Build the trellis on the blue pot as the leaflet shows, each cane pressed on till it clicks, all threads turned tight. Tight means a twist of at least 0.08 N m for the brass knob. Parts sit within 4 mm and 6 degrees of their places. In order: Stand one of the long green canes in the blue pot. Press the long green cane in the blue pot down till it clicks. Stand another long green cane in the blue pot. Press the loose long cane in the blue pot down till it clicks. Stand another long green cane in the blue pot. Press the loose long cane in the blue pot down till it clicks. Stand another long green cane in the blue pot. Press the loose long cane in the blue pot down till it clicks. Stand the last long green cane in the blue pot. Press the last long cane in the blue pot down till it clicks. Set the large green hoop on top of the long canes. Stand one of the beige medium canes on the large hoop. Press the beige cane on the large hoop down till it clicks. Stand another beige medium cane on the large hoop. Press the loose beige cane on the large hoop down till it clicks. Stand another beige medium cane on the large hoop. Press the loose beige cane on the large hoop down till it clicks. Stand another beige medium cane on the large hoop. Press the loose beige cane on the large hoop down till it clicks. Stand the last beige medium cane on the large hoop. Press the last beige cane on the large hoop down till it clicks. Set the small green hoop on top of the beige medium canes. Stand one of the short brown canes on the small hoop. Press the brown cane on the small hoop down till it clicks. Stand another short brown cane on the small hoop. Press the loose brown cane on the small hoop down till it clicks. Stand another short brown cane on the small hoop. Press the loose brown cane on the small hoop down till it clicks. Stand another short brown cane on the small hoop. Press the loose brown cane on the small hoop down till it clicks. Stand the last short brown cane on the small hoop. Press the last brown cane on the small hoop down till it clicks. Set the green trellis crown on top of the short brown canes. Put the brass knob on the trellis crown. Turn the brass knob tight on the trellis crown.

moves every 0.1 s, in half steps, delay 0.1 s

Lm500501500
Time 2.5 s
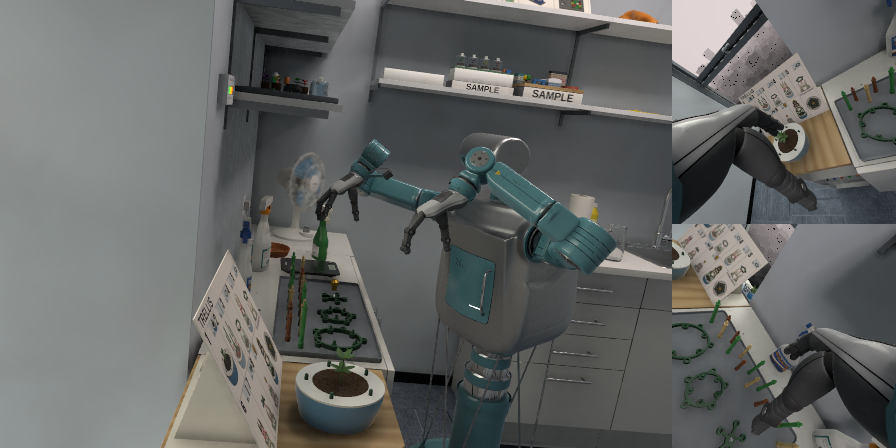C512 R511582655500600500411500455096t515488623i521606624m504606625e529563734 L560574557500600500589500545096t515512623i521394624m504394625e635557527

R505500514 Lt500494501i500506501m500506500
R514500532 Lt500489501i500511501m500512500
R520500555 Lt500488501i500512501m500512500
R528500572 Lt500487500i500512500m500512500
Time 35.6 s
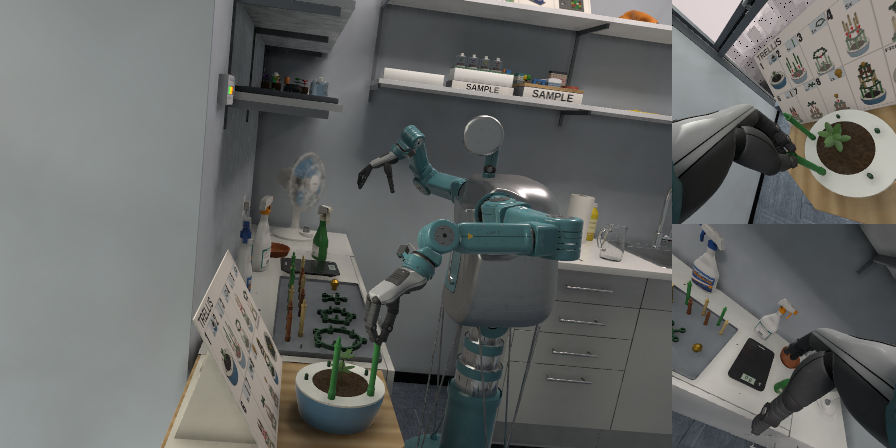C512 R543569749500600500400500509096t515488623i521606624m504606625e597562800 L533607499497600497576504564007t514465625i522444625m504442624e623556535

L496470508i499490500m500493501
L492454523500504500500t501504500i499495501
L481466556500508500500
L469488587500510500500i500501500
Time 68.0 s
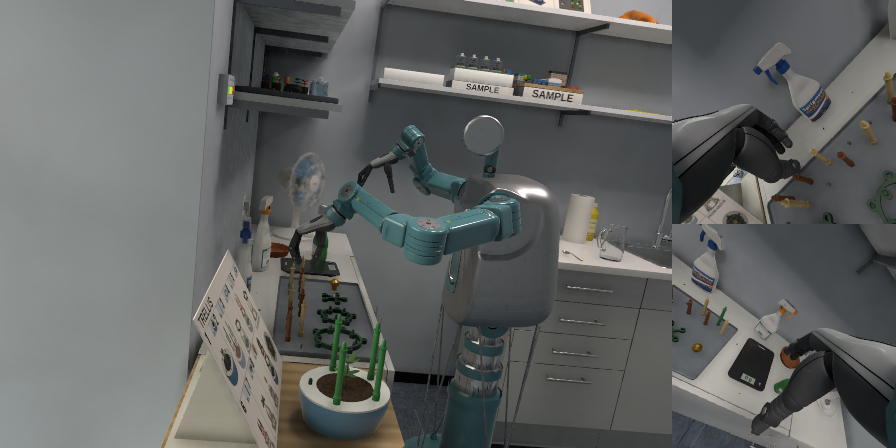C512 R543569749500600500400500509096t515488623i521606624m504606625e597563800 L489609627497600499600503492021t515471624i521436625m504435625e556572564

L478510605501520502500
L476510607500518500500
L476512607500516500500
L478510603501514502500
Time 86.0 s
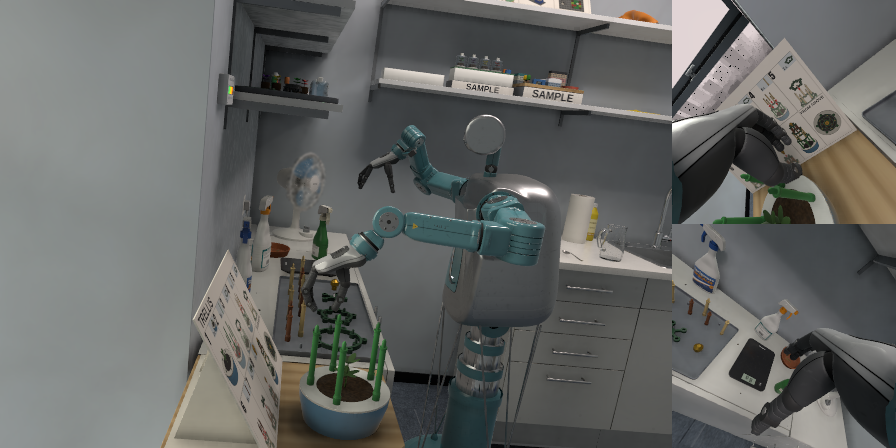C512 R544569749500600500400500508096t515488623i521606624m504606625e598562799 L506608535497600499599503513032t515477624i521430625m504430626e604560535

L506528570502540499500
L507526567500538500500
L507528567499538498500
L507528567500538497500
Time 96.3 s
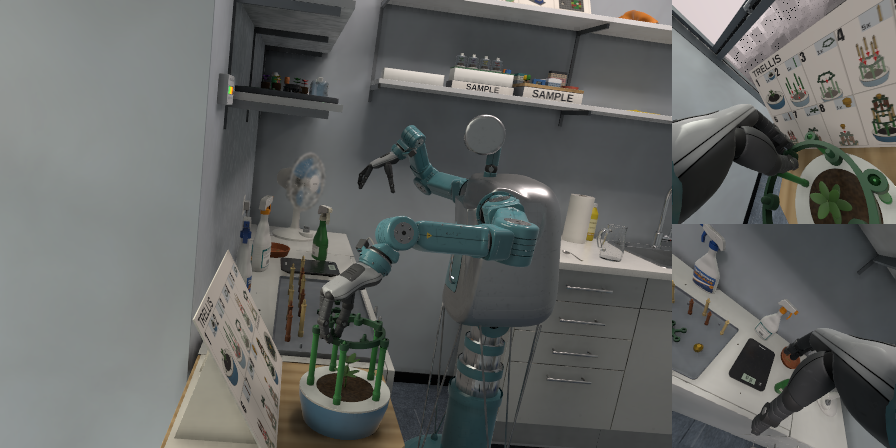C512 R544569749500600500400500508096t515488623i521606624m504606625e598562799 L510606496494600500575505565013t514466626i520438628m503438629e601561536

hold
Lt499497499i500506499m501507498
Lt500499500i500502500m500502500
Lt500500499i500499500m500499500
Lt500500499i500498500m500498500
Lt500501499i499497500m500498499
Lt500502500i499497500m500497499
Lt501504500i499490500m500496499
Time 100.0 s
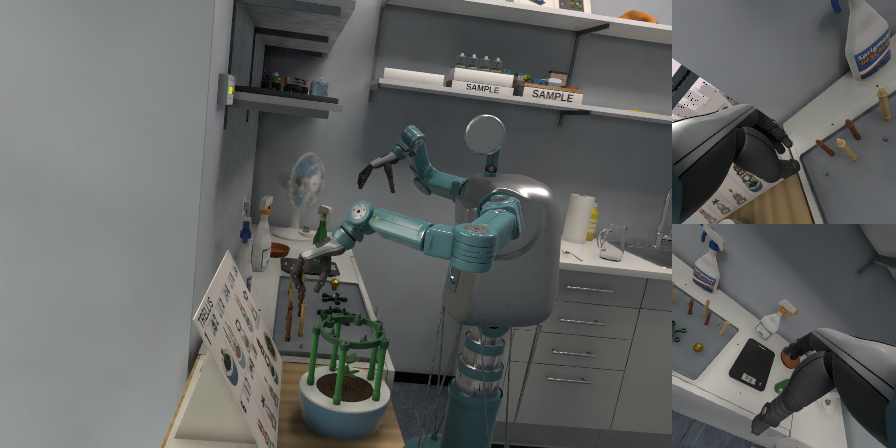C512 R544569749500600500400500508096t515488623i521606624m504606625e598562799 L496615584497600500599503515021t515471624i521435625m504435625e582569543

L489514573500508500500
L492510553500506500500
L496504528
L500502510
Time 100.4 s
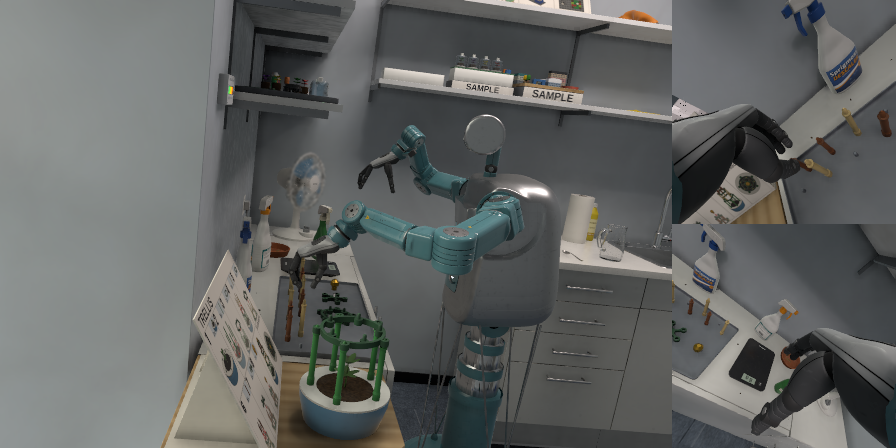C512 R544569749500600500400500508096t515488623i521606624m504606625e598562799 L493617598496600500600504509021t515471624i521435625m504435625e573573549

hold
hold
hold
L499530498
L497562500
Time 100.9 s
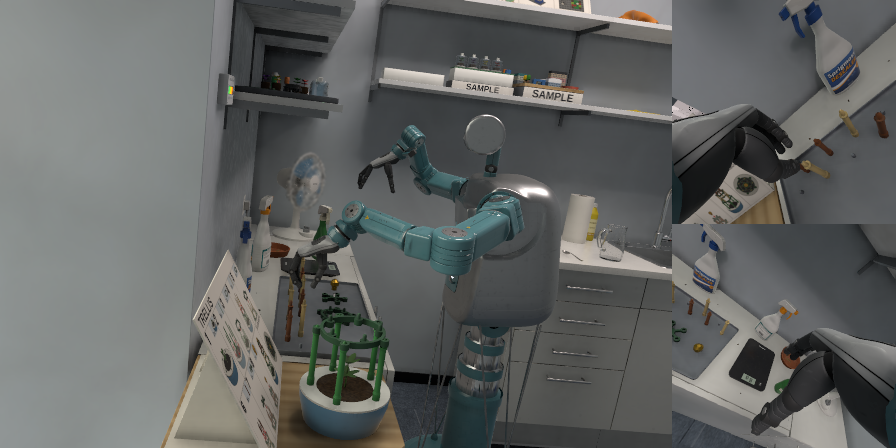C512 R544569749500600500400500508096t515488623i521606624m504606625e598562799 L494617598496600500600504509021t515471624i521435625m504435625e573573549

L497574500e501520504
L500566500e501516504
L500546500
L500528500
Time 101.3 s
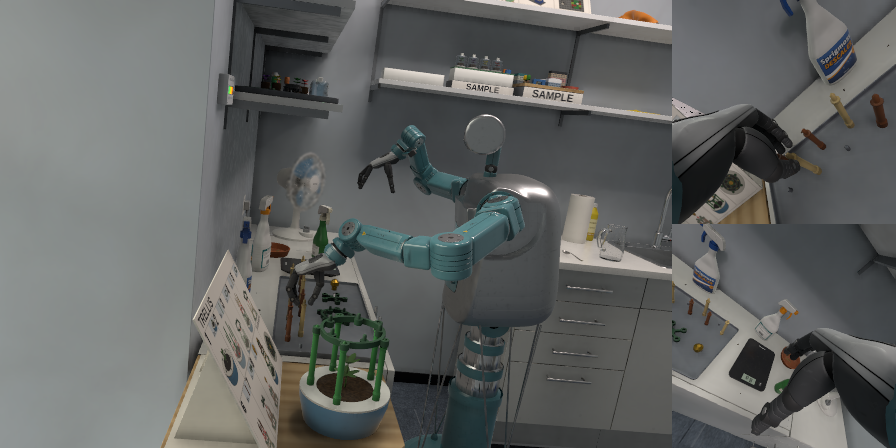C512 R544569749500600500400500508096t515488623i521606624m504606625e598562799 L493631598497600500600503509021t515471624i521435625m504435625e573577550

L500512500
hold
hold
hold
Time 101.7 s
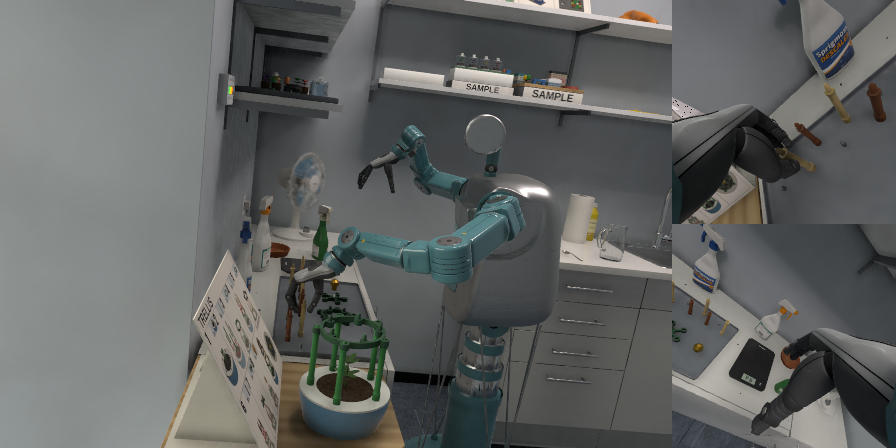C512 R544569749500600500400500508096t515488623i521606624m504606625e598562799 L493635598496600500600504509021t515471624i521435625m504435625e573578551

Lt500497501i501503500m500504500
hold
Lt500496500i501503500m500504499
Lt501494500i500503500m500505499
Lt501494500i500503500m500505499
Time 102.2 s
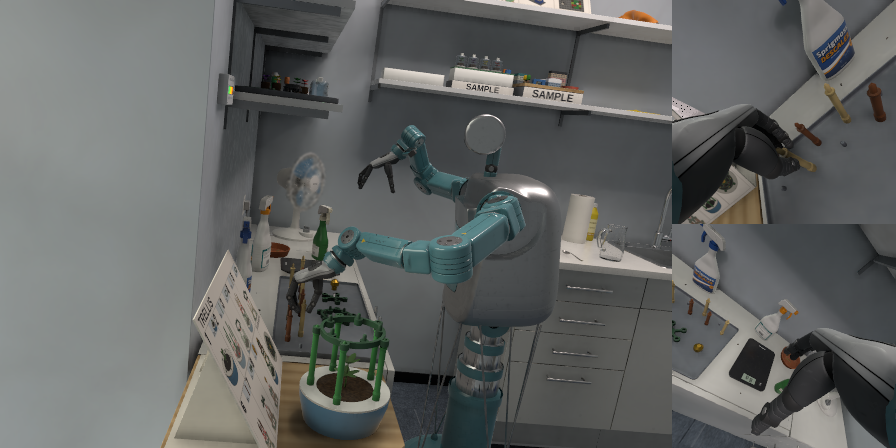C512 R544569749500600500400500508096t515488623i521606624m504606625e598562799 L493635598496600500600504509014t515468625i522438625m504439625e573578551

Lt501494499i500504499m500505499
Lt500496499i500505499m500505498
Lt500495499m500505498
Lt500493498m500505498
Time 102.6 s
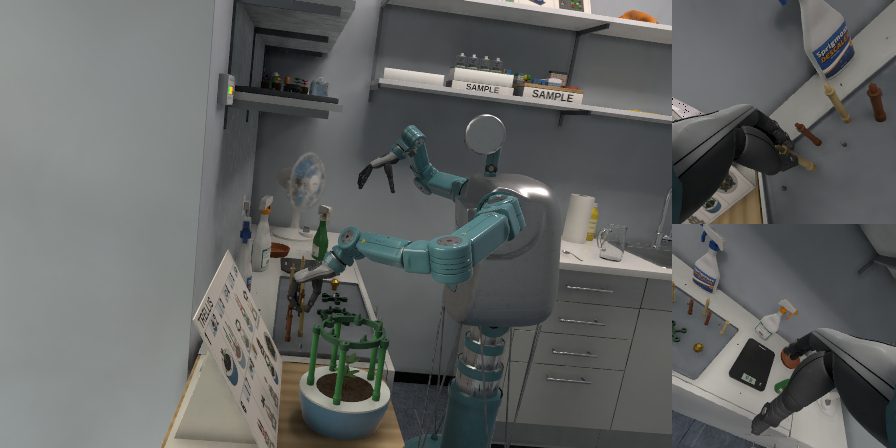C512 R544569749500600500400500508096t515488623i521606624m504606625e598562799 L493635598496600500600504509005t516463625i522442625m504444624e573578551

Lt500490497m500505498
Lm501505497
Lt499490497i499503499m501506497
Lt498490497
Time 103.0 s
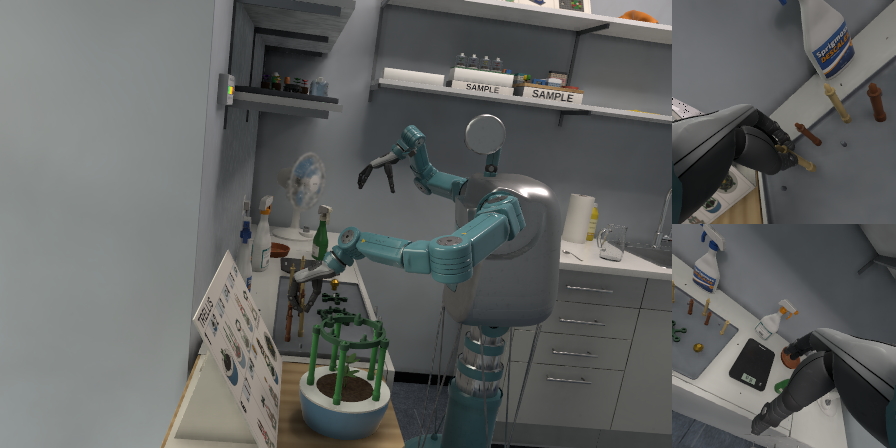C512 R544569749500600500400500508096t515488623i521606624m504606625e598562799 L493635598496600500600504509003t516462625i522442625m504446623e573578551

L500486500
L500462500
L505442484
L515434457499496498500
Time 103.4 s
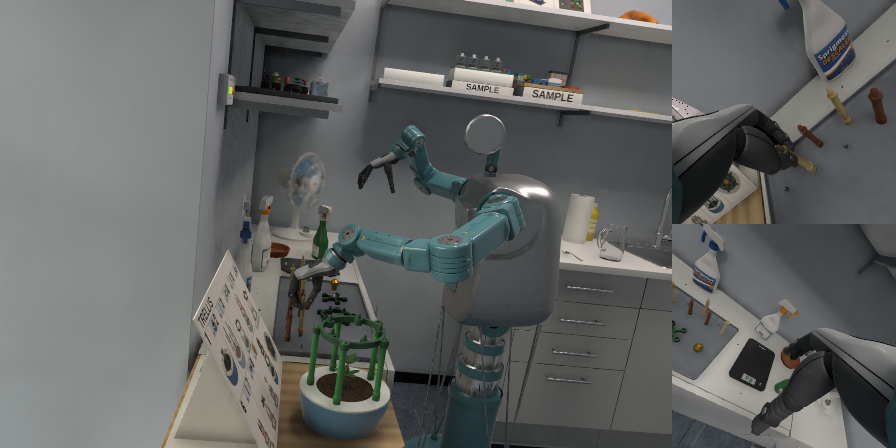C512 R544569749500600500400500508096t515488623i521606624m504606625e598562799 L493629598496600500600504509003t516462625i521442625m504446623e574576549

L525436432499490498500
L528440420502488499500
L530444416502486499500
L532444415502486499500
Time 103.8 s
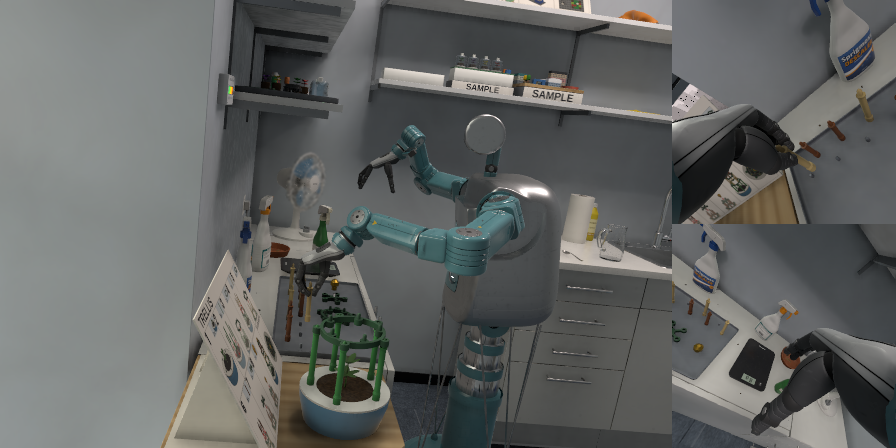C512 R544569749500600500400500508096t515488623i521606624m504606625e598562799 L499616583497600500599503516003t516462625i521442625m504446623e584568542

L532446415500484497500
L529446414500482497500
L529446414502482499500
L529446414502482499500
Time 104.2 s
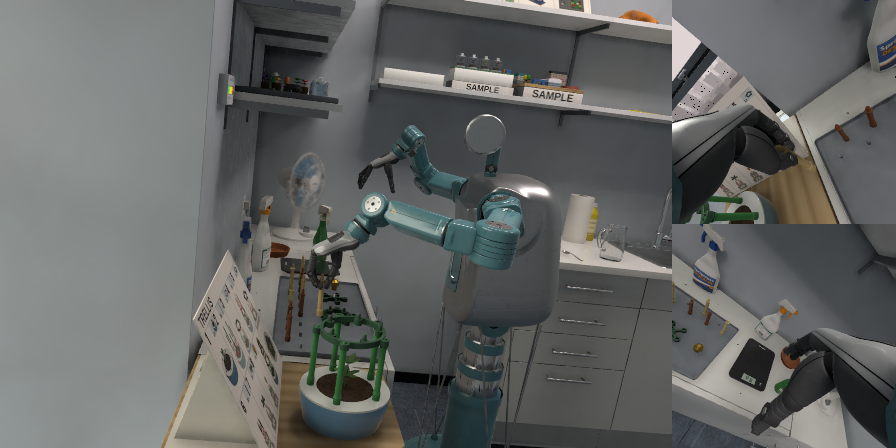C512 R544569749500600500400500508096t515488623i521606624m504606625e598562799 L505604565498600501596502528003t516462625i521442625m504446623e596562537

L532446415500482497500
L532446415502484496500
L530446416502484499500
L530446416502484499500
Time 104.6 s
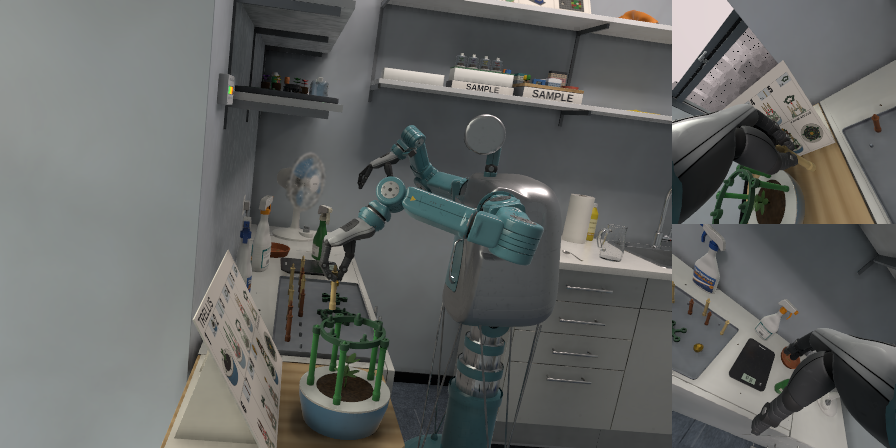C512 R544569749500600500400500508096t515488623i521606624m504606625e598562799 L511594549499600502592500538003t516462625i521442625m504446623e603559535

L530446416500484497500
L529446414500484497500
L529450414502486499500
L530456416500490500500
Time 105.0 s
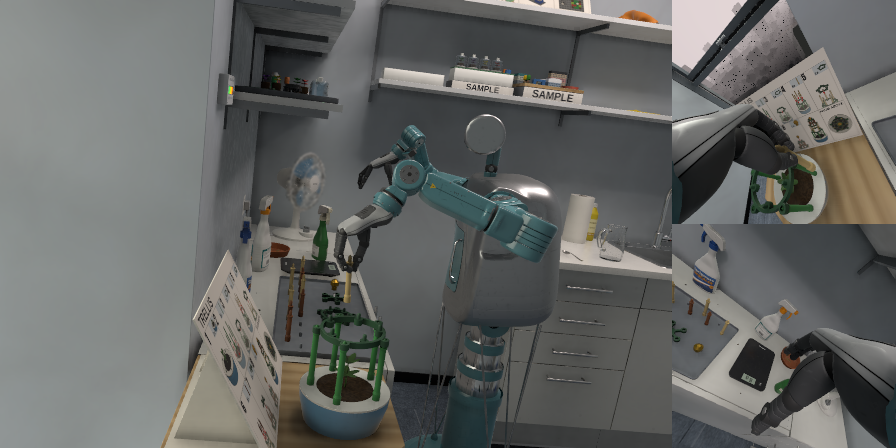C512 R544569749500600500400500508096t515488623i521606624m504606625e598562799 L518581529500600503587498550003t516462625i521442625m504446623e609556534

L524482435500492500500
L514514462e512502496
L507528482499498498500e512506499
hold
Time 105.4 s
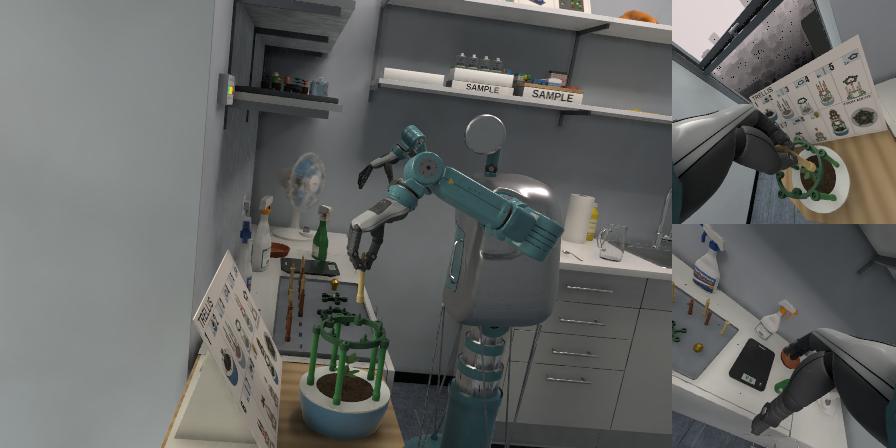C512 R544569749500600500400500508096t515488623i521606624m504606625e598562799 L523580517500600504584498554003t516462625i521442625m504446623e612556534

L500506500
hold
hold
L500506500498500504500
